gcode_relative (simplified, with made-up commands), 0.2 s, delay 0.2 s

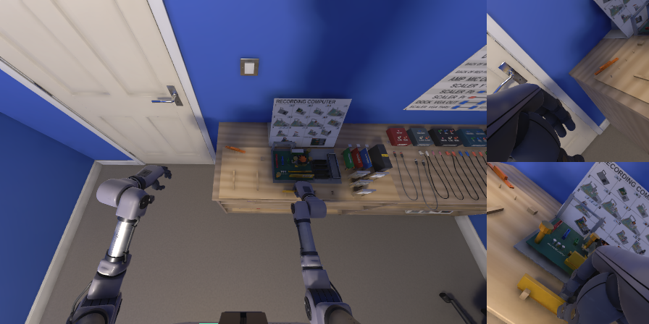R 442 -287 41, 9 1 -100, 100 -1 9, 0, tips 14 39 124, 21 53 126, 5 53 125, -11 40 60, -27 38 54. L 432 342 246, 0 0 -100, -97 26 0, 32, tips 15 -23 124, 23 -71 125, 5 -70 125, -11 -40 66, -27 -38 59. Base. Head 0 66. Camera 220 0 926, 41 0 -91, 0 -100 0

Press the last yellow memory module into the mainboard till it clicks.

T1 G91 G1 X2.5 Y-1.3 Z23.6
T1 M100 (ring) 0.0 0.1 -0.9
T1 M100 (little) 0.0 1.0 -1.3
